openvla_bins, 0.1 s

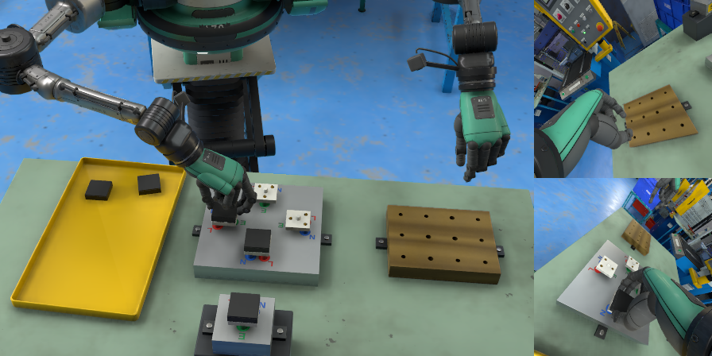R -76 48 1314, 0 74 67, 99 8 -8, 38, tips 15 20 124, 23 73 125, 6 73 125, -10 43 56, -22 41 51. L 345 -19 1248, 0 73 69, -13 -68 72, 13, tips 15 -27 124, 15 -67 126, 7 -44 74, -10 -40 66, -21 -39 60. Base. Camera 997, 0 -74 -68

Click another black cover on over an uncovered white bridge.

128 129 129 128 128 128 62 128 128 128 128 128 128 128 128 128 128 128 128 128 128 128 128 128 128 128 128 128 34 128 128 128 128 128 128 128 128 128 128 128 128 128 128 128 128 128 128
